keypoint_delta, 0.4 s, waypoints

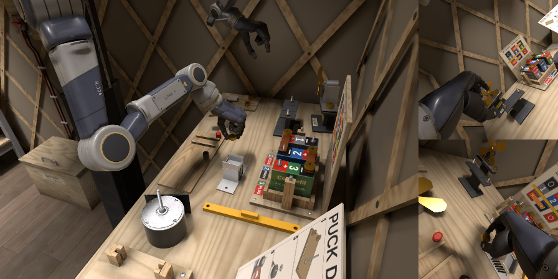R 50 492 722, 0 100 0, 100 0 5, 9, tips 16 30 124, 15 63 125, 7 45 63, -10 41 57, -22 41 51. L 168 313 980, 36 85 -37, -59 52 61, 31, tips 15 -15 125, 15 -78 125, 6 -43 74, -10 -41 66, -22 -39 59. Base. Camera 574, -3 57 82, 100 5 0

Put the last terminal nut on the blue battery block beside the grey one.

R566463437511501497491501506t502522492i503479492m500500500r499502499l500500500 L499500501504498497499503502t500501500i500500500m500499499r500500499l500500499 B500500500
